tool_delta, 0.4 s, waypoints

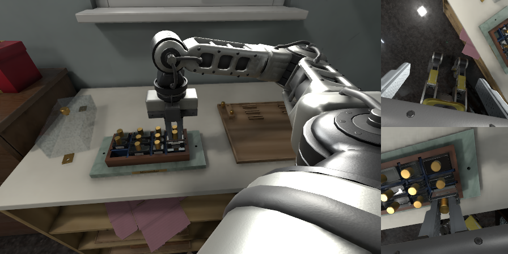R -42 310 320, 0 100 0, 100 0 9, 15. L -299 44 68, 0 100 0, 69 0 72, 110. Base. Head -46 42. Camera 423, 0 67 74, 100 0 0

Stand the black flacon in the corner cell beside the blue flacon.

R500500525500500500485 L500500500 B500500500 E500500
